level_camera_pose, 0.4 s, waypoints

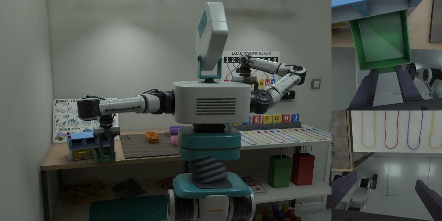R 465 278 1689, 0 100 0, 100 0 9, 128. L -299 514 1407, -2 100 6, 92 0 39, 39. Base. Camera 1416, 0 19 98, 100 -1 0
R616569672500600500600500509128 L425629602498600506592500539039 B500500500

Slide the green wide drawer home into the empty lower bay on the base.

L420627614499600501591501541029
